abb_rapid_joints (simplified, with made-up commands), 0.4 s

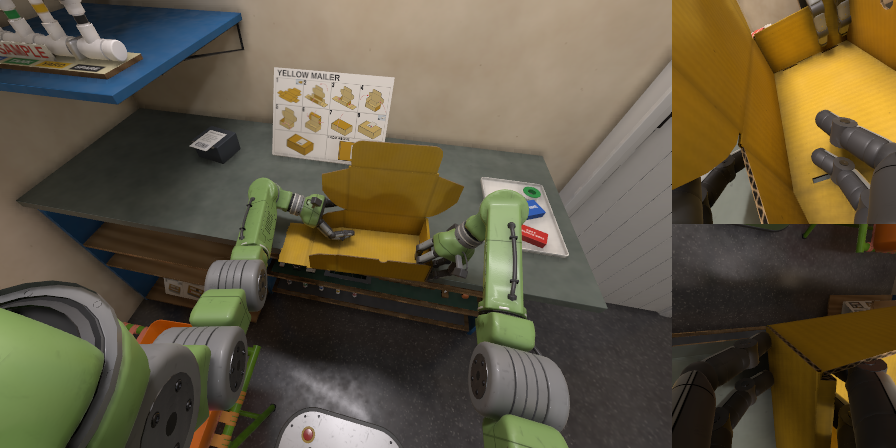R joints 1 -4 76 31 73 -134 -41, 535 -114 825, -4 38 -93, -8 92 38, 8, tips 19 -16 149, 18 8 142, -18 8 143, -18 -16 149. L joints 15 27 27 33 110 -119 8, 626 103 842, 12 -93 -34, -91 4 -41, 50, tips 18 33 147, 18 -33 146, -18 -33 147, -18 33 147. Torso joints 618. Base. Head 14 50. Camera 107 19 1461, 62 15 -77, 24 -97 0
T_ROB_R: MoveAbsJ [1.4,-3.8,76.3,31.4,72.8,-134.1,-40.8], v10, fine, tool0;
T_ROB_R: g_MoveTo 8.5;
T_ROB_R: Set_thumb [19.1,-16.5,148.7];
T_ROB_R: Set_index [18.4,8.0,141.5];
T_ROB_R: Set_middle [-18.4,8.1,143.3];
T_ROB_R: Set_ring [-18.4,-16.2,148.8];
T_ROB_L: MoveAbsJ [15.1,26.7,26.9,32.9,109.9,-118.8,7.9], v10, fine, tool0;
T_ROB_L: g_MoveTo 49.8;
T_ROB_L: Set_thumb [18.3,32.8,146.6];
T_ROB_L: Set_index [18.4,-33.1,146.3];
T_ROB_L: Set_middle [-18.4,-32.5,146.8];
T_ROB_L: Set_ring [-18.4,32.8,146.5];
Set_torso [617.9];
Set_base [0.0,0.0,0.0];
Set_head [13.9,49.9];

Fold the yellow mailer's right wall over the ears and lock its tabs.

T_ROB_R: MoveAbsJ [-5.3,-4.9,76.6,34.6,60.1,-134.8,-37.2], v80, fine, tool0;
T_ROB_R: g_MoveTo 0.0;
T_ROB_R: Set_thumb [19.0,-9.7,146.6];
T_ROB_R: Set_index [18.4,-8.8,131.9];
T_ROB_R: Set_middle [-18.4,-3.3,137.7];
T_ROB_R: Set_ring [-18.4,-8.9,146.4];
T_ROB_L: MoveAbsJ [15.1,27.1,25.7,32.5,109.7,-118.5,5.9], v20, fine, tool0;
T_ROB_L: g_MoveTo 35.1;
T_ROB_L: Set_thumb [18.3,32.9,146.6];
T_ROB_L: Set_index [18.4,-26.0,145.7];
T_ROB_L: Set_middle [-18.4,-32.2,146.9];
T_ROB_L: Set_ring [-18.4,35.6,146.7];
Set_base [0.0,-0.1,0.0];
Set_head [13.8,49.8];
